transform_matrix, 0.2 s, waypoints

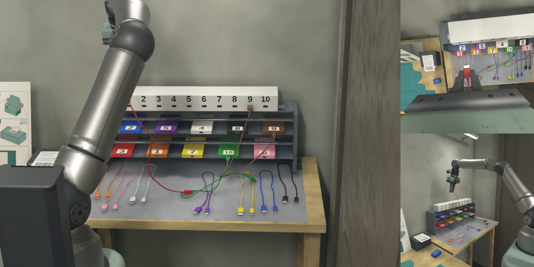R 677 -21 397, 25 0 -97, 0 -100 0, 15. Camera -1126 -412 978, 91 9 -40, 9 -100 -3
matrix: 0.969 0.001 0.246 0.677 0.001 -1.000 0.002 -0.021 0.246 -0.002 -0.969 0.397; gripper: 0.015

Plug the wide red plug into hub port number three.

matrix: 0.969 0.001 0.246 0.679 0.001 -1.000 0.002 -0.023 0.246 -0.002 -0.969 0.392; gripper: 0.000
